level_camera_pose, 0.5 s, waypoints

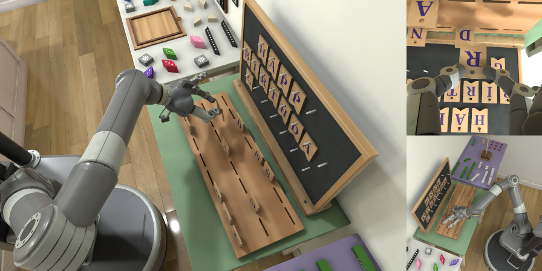R -26 682 541, 73 64 26, -33 0 94, 29, tips 0 -27 176, 30 117 163, 0 25 178, -30 117 163. Base. Camera 851, -7 85 53, 100 8 0
R493670385573564526467500594029t500500500i500500500m500500500r500500500 B500500500

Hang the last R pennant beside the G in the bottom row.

R516673402579555527468500595026t500502500m500498500r500504497
